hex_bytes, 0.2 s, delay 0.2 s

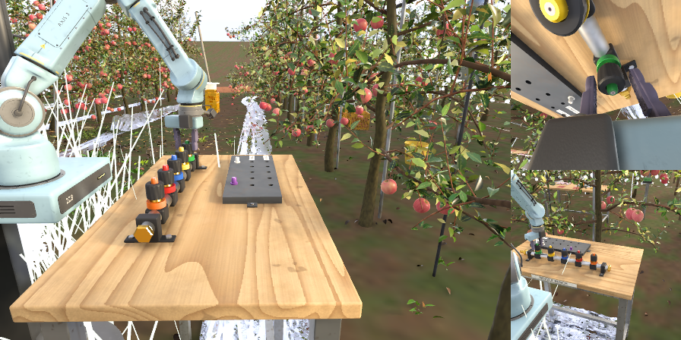R -183 215 922, 0 100 -1, -95 0 31, 44. Camera 1155, 0 30 95, 100 0 0

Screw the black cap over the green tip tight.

79781B7F78088072A5640
